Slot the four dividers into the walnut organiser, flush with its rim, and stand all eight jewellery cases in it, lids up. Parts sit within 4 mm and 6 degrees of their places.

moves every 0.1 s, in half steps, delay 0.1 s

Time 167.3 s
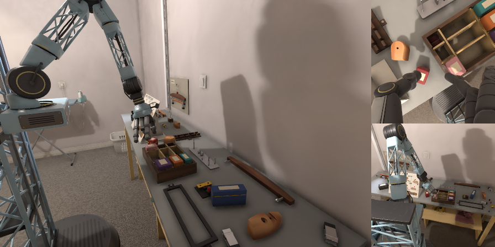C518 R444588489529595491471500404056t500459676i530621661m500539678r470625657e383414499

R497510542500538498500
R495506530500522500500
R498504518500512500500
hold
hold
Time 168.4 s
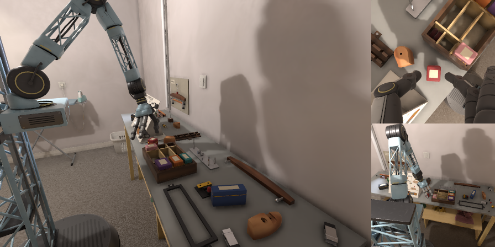C518 R444590496527595485452500412056t500459676i530623658m500539678r470625657e385416500

R498532498
R498534498t500502500i500502498m500498500
R498532498t500505500m500495500
R500524500
R500512500t500505500i500502498m500495500
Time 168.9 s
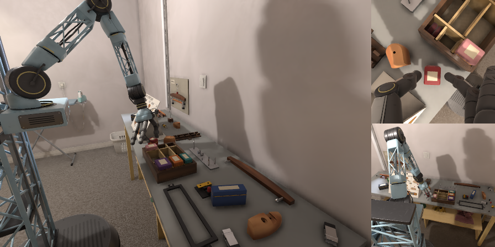C518 R444598495527595485452500412051t500462676i530623659m500536678r470625657e385424511

Rt500505500m500495500
Rt500502500m500498500
Rt500505499i500501499m500492498r500497503
Rt500510497i500497502m500486496r500493506
Rt500512497i500493505m500482495r500493506
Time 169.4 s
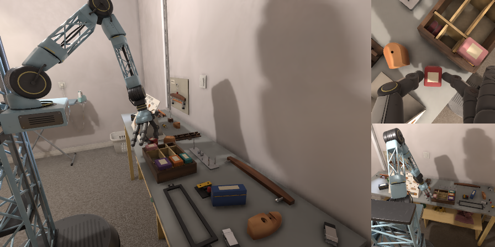C518 R444599495527595485452500412040t500467676i530621660m500530677r470623658e385425512

R500494500i500493506m500484496r500492506
R500488500i500495503r500492506
R500480500i500498501m500486496r500492506
R500474498t500509498i500496502m500487496r500492505
R500470498t500508498i500493504m500489497r500492505
